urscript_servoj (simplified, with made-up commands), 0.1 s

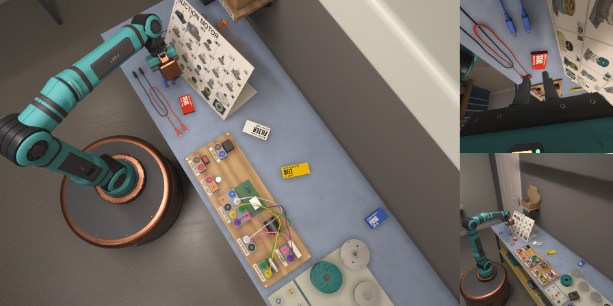R joints -2 -6 115 -29 89 125, 524 -90 111, -25 -50 -83, 89 -45 0, 25. Base. Camera 184 -614 1268, 19 14 -97, 57 -82 -1
servoj([-0.0414, -0.1002, 2.0077, -0.5119, 1.5527, 2.1771])
rq_move(198)
set_base([0.000, 0.000, 0.0000])

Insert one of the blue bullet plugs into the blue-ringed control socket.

servoj([-0.1512, -0.0407, 2.0196, -0.5800, 1.5323, 2.1940])
set_base([0.000, 0.000, 0.0001])
